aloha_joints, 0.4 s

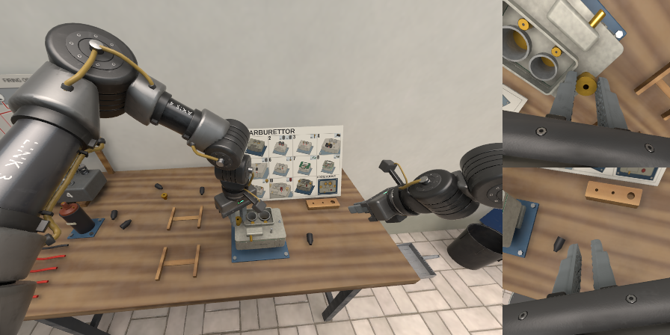R joints 110 56 -114 128 -48 -15 -59, 520 -250 1036, 46 34 -82, 59 -81 0, 14. L joints 116 7 -128 109 -50 14 -131, 481 92 978, 0 0 -100, -66 75 -1, 23. Torso joints 767. Base. Camera 135 9 1474, 77 9 -63, 12 -99 0
[2.017, 0.122, -2.234, 1.895, -0.868, 0.239, -2.284, 0.21, 1.919, 0.971, -1.989, 2.233, -0.837, -0.264, -1.025, 0.12, 0.767, 0.000, 0.000, 0.000]

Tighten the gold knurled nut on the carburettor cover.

[2.015, 0.122, -2.236, 1.897, -0.869, 0.237, -2.283, 0.35, 1.919, 0.971, -1.989, 2.233, -0.837, -0.264, -1.026, 0.12, 0.767, 0.000, 0.000, 0.000]
